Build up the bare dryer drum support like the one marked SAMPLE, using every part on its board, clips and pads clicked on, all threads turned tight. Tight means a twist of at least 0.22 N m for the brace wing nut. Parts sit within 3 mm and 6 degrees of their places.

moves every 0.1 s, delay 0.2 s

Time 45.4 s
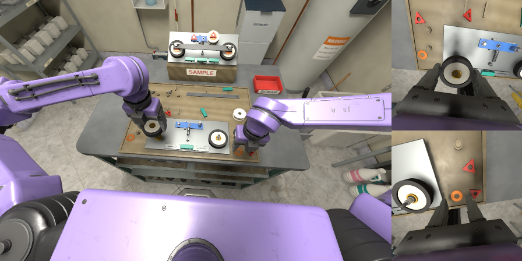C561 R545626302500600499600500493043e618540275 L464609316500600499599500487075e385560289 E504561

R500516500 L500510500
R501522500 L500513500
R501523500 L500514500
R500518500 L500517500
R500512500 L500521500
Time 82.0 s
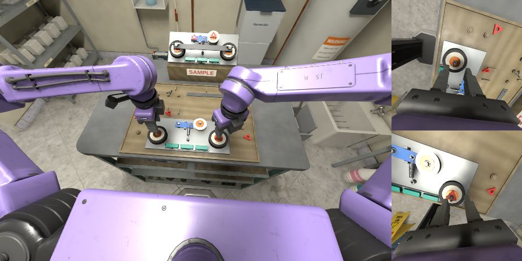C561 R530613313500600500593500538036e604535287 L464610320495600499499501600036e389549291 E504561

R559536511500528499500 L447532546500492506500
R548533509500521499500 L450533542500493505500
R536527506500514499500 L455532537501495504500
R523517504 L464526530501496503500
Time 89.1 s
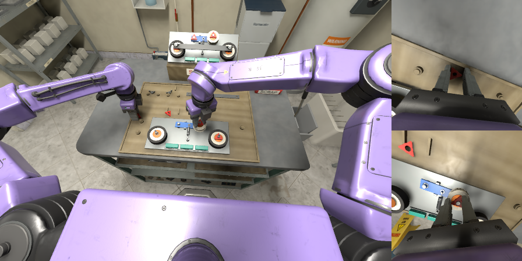C561 R505622328495600499590505542026e584542301 L433633345487599498485500599026e383562287 E504561

R500503500
R500497500
R500496500
hold
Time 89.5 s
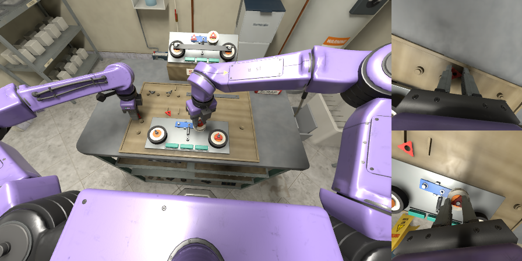C561 R505622328495600499590505543026e583542302 L433633345487599498485500599026e383562288 E504561

hold
hold
hold
hold
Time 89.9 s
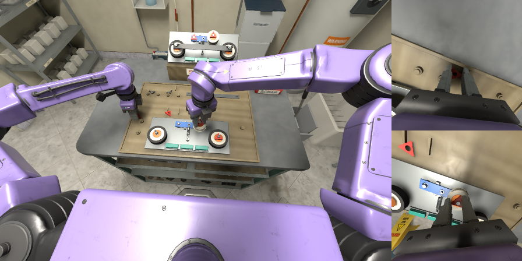C561 R505621328495600499590505543026e584542301 L433633345487599498485500599026e383562287 E504561

R500500500 L501491499e499501499
R500502500500500501510 L504482498
L512471490500502500500
L521465481500504500500
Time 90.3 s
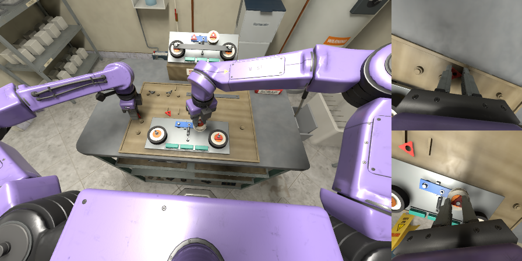C561 R506621328495600499590505543026e584542301 L433632345487599498485500599026e383562287 E504561

L531463470500507500500
R500499500 L538464462499509500500
R501491502 L542465457499511500500
R503483507500498500500 L543467456499512501500e510480506
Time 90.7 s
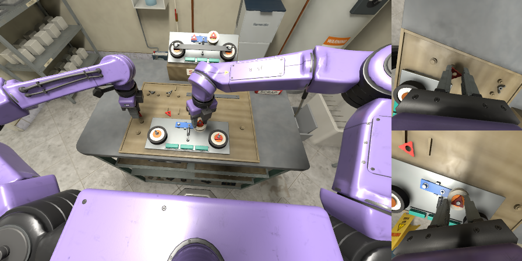C561 R506622328494600499590506543036e584542301 L440622339487599499490499599026e383559286 E504561

R509482524500489499500 L542473457499511500500
R516487542500478499500 L540480459499510500500
R522496559501464498500 L534489466499507500500
R525504568501454498500 L527496474
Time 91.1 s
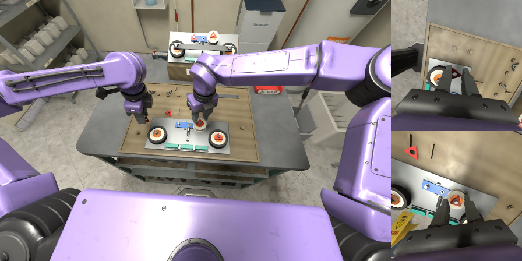C561 R507617332495600499588505548036e584541300 L453611326486599501502499600026e385552288 E504561

R527509573502446497500 L517499483
R528510574503444497500 L509500491
R527510571503449498500
R525509564503457498500
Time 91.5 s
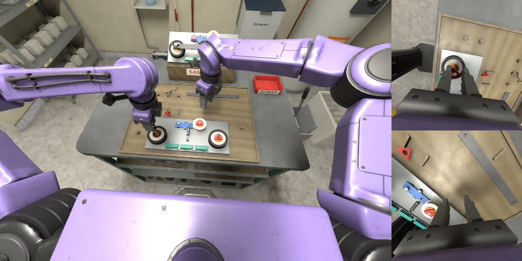C561 R514618353498600497555503583036e580544303 L461609317486599501507500600026e390547290 E504561

R520508553502469499500
R515506540502481499500
R509504524501490500500
R505502512
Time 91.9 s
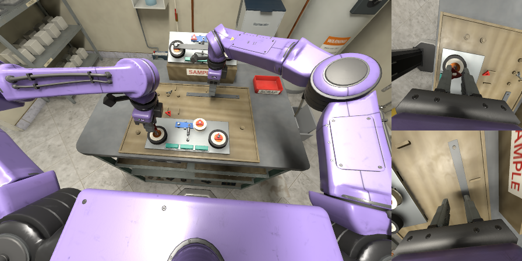C561 R522621372500600499513501599036e572551306 L462609317486599501507500600026e390547291 E504561

hold
hold
hold
hold
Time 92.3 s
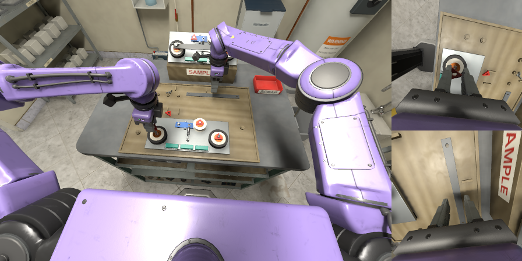C561 R523621377500600499507501600036e569554308 L462610317486599501507500600026e390547291 E504561

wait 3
R500500500 L501506500
L501511500
L501514500
L500514500
L500514500
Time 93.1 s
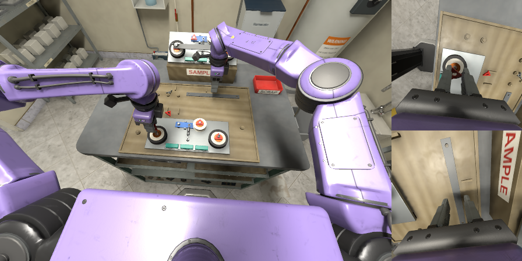C561 R523621377500600500507500600036e569554308 L462611317486599501507500600026e390547291 E504561

L500515499
L500515500e500510504
L500514500
L500510500
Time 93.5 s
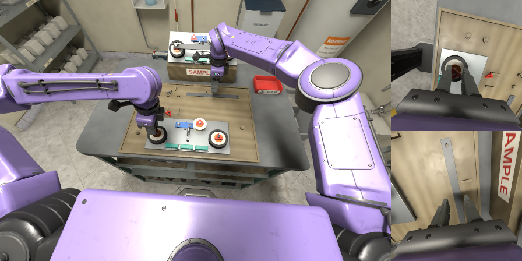C561 R523621377500600500507500600036e569554308 L462616317486599501507500600026e390549292 E504561

L500506500
hold
hold
hold
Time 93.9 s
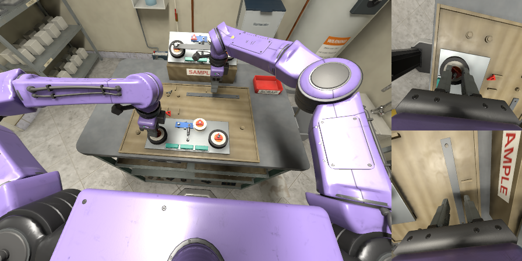C561 R523621377500600500507500600036e569554308 L462619317486599501507500600026e390552293 E504561

L500500500500500500510
hold
hold
hold
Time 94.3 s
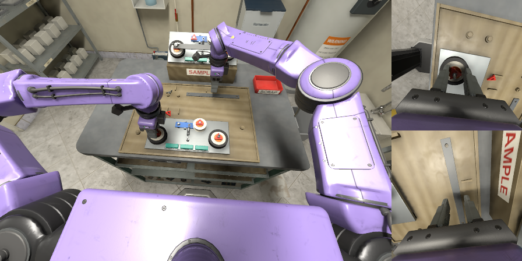C561 R523621377500600500507500600036e569554308 L462619317486599501507500600036e390552293 E504561

L502501500500500496500
L506503499499500488500
L507503499499500486500
L505502499500500489500
L502501500500501494500
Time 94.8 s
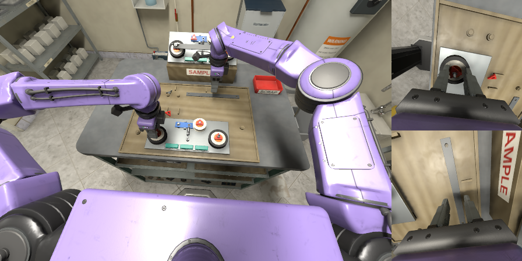C561 R523622377500600500507500600036e569554308 L463620317493600500507500600036e389553292 E504561

hold
L501500500
hold
L500500500500500500464
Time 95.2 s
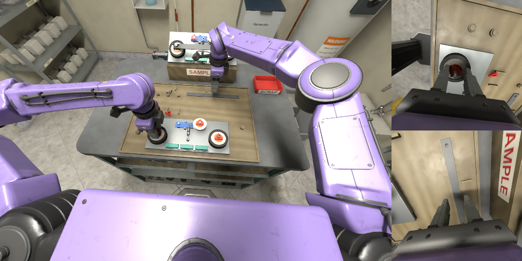C561 R523621377500600500507500600036e569554308 L464620317500600500508500600036e386556289 E504561

hold
hold
hold
hold
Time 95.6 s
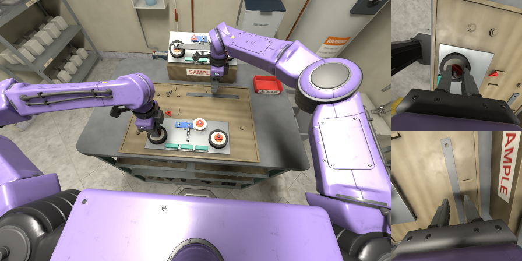C561 R523621377500600500507500600036e569554308 L464620317500600500508500600026e385556289 E504561

hold
L500503500
L500509500
L500512499
hold
L500507500
L500500500
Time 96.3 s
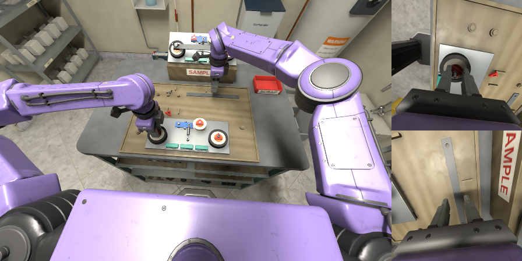C561 R523621377500600500507500600036e569554308 L464621317500600501508499600026e385556290 E504561

L500496500
hold
hold
hold
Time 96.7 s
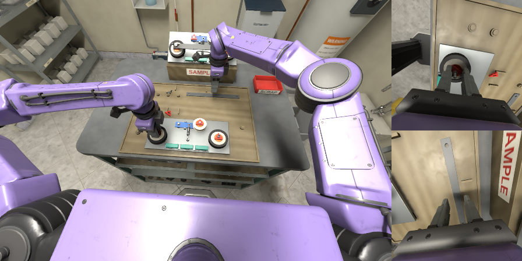C561 R523622377500600500507500600036e569554308 L464621317500600500508500600026e385556289 E504561

hold
hold
L500497500500500500510
L500499500
hold
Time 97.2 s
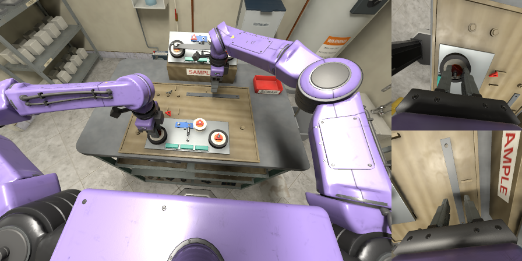C561 R523621377500600500507500600036e569554307 L464621317500600500508500600031e386556289 E504561

L500501500
L501491500
L501480503e500495499
L505473516500503500500
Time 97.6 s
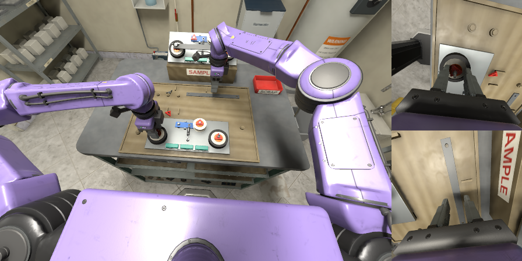C561 R523621377500600500507500600036e569554308 L464620317500600500508500600036e385556289 E504561

L510475532500506500500
L515493550500512500500
L519513561500516500500e529510533
L519529563500518500500
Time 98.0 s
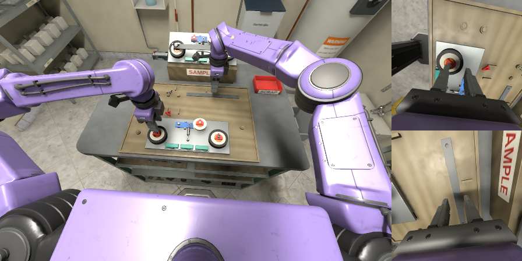C561 R523621377500600500507500600036e569554308 L466613323500600500511500599036e387553291 E504561

L517535559500517500500
L514532548501513499500
L510526536
L506516522
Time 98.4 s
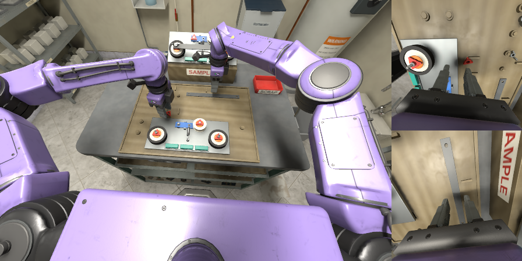C561 R523622377500600500507500600036e569554307 L471620342500600499529501596036e397557301 E504561

L503509511501502500500
hold
hold
hold
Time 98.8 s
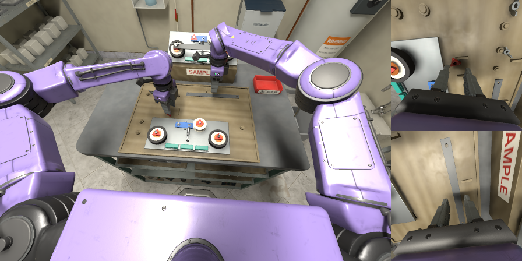C561 R523621377500600500507500600036e569554308 L473626349500600499534501594036e402560305 E504561

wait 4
L496502499500506500500
L493506498500511500500
L493511498500511500500
L496515499
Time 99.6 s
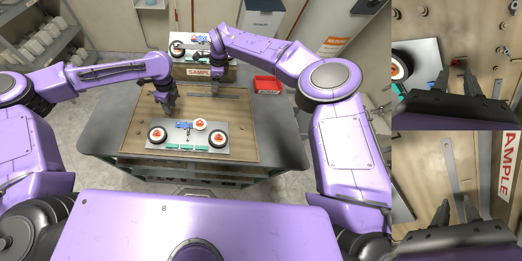C561 R523621377500600500507500600036e569554308 L473626349500600500535500594036e402560306 E504561

L498517500e499512501
L500517500
L500513500
L500508500
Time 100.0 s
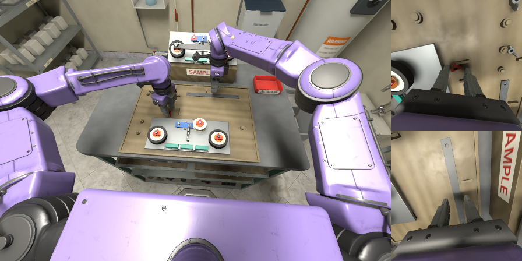C561 R523621377500600500507500600036e569554308 L472630349500600500544500590036e401563305 E504561

L500504500
hold
hold
hold
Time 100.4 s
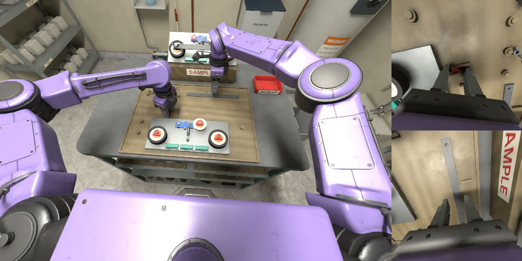C561 R523622377500600500507500600036e569554308 L472634349500600500544500590036e401565305 E504561

L500500500500500500487
hold
hold
hold
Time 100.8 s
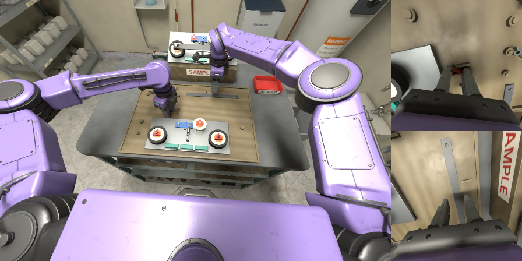C561 R523622377500600500507500600036e569554308 L472634349500600500544500590027e401565305 E504561

hold
hold
L502500500
L505500500
L508500501
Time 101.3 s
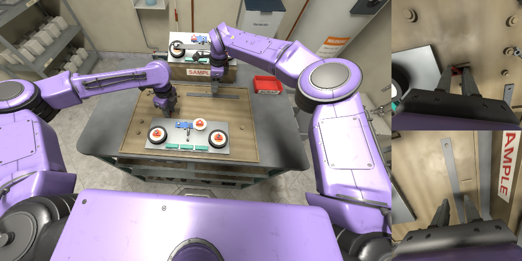C561 R523622377500600500507500600036e569554308 L472634349500600500544500590026e401565305 E504561

L510500502
L509500502
hold
hold
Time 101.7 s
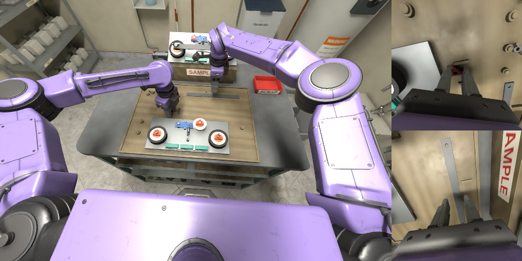C561 R523622377500600500507500600036e569554308 L474634349500600500544500590026e403565306 E504561

L501499500
L500499500500500500510
hold
L500500500
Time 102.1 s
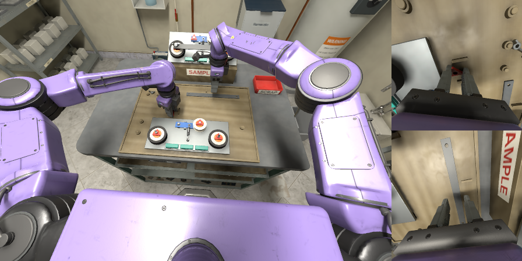C561 R523622377500600500507500600036e569554308 L475634349500600500544500590026e404565307 E504561

hold
L499500500500498500500
L496500500500494500500
L495499500500493500500
L496500500500494500500
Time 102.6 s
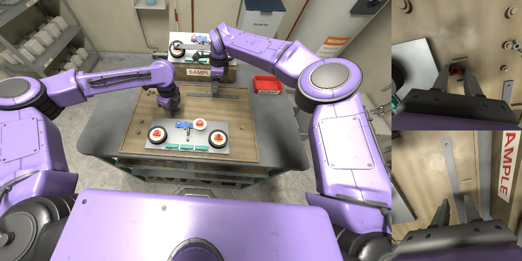C561 R523622377500600500507500600036e569554308 L475634349500600500543500590036e404565307 E504561

hold
hold
hold
hold
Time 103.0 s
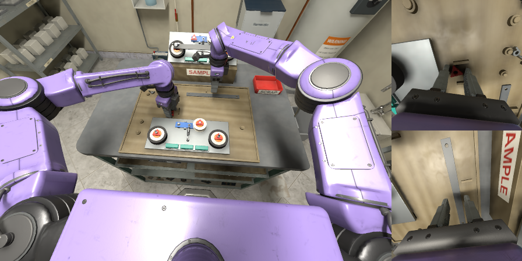C561 R523622377500600500507500600036e569554308 L474634349500600500538500593036e403564307 E504561

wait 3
L501499500501503500500
L502499500501506500464
hold
hold
L501500500
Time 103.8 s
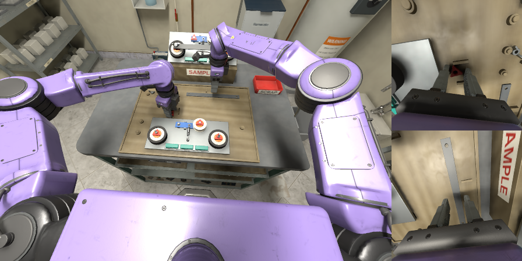C561 R523622377500600500507500600036e569554308 L474634350500600500540500592035e403564307 E504561

hold
hold
L500499500
L500492499
L501483497500499500500e498495498
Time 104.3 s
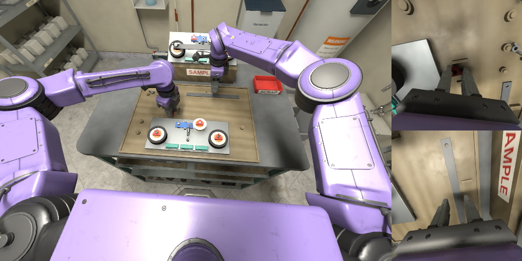C561 R523622377500600500507500600036e569554308 L474634350500600500543500590026e403564307 E504561

L507472487500493500500
L513467476499485500500
L520470463499477500500
L523479456499472500500
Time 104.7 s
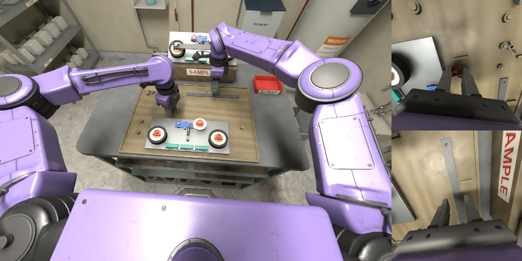C561 R523621377500600500507500600036e569554308 L475628348500600501539499592026e403562306 E504561

L521488458499476500500e505482499
L517495466499482500500e504489500
L511498478
L506500488500495500500
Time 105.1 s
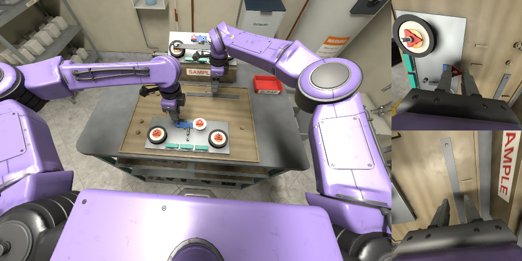C561 R523621377500600500507500600036e569554308 L482621335500600501513499599026e404555306 E504561

hold
hold
hold
hold
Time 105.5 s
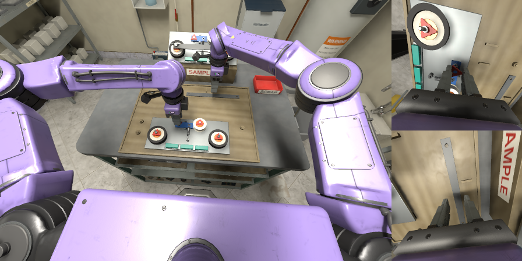C561 R523621377500600500507500600036e569554308 L484621331500600500507500600026e405553306 E504561

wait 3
R500507500 L499505500498499500500
R500514500 L498511500497498500500
R500523500501499500500 L498514501497498500500
R500527500 L499514501
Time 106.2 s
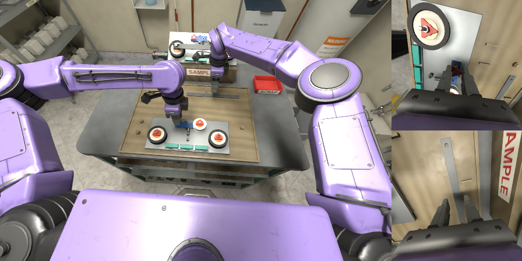C561 R523622377500600500507500600036e569554308 L484622331500600500507500600026e405553306 E504561

R500527500 L500511501
R500523500 L500508500
R500516500 L500506500
R500511500
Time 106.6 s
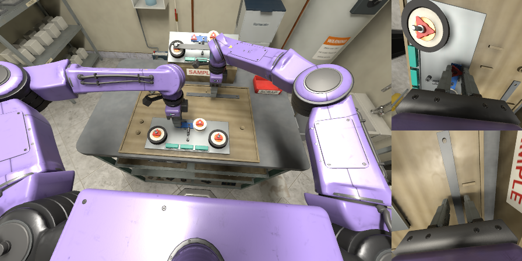C561 R523630377500600500507500600036e569558309 L484625331500600497505502600026e405555306 E504561

hold
hold
L500500500
hold
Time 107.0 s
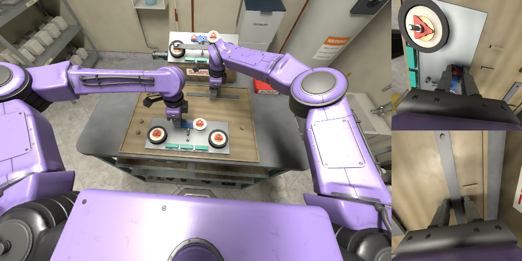C561 R523634377500600500507500600036e569560309 L484627331500600497505503600026e405556306 E504561

hold
R500500500500500500464 L500506500
L500511500
L500512500
L500511500
L500503500
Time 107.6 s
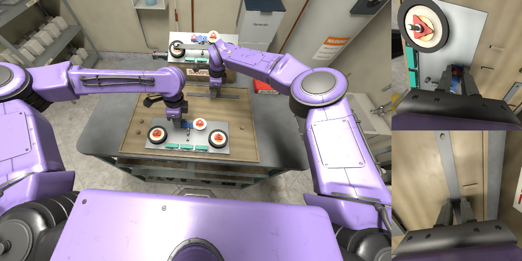C561 R523634377500600501507499600021e569560309 L484627332500600498505502600026e405556307 E504561

L500497500e500500500
R500500502 L500496500
hold
hold
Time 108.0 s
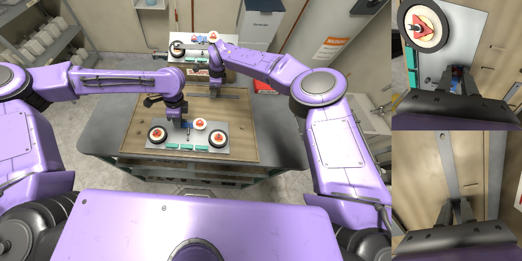C561 R523634377500600500507500600021e569560309 L484627332500600498505502600026e405556307 E504561

hold
R500491500 L500497500500499501510
R500481500 L500499500
R500463500
R500448499 L500498500500500500500
